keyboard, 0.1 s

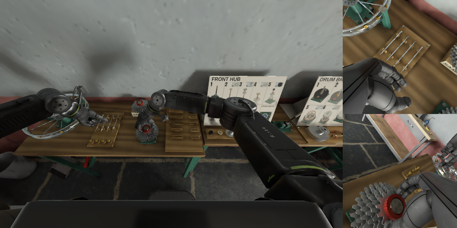R -131 523 314, 0 100 0, -94 0 -33, 49, tips 13 8 104, 20 70 105, 5 70 105, -8 34 55, -18 32 50. L -324 454 316, 70 71 7, 70 -66 -28, 18, tips 12 -24 105, 20 -54 105, 5 -55 105, -8 -34 56, -18 -32 50. Base. Head 0 52. Camera 1476, 0 79 61, 100 0 0

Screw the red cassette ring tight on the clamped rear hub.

R> x9 thumb 0 2 0 index 0 -2 0 middle 0 -2 0
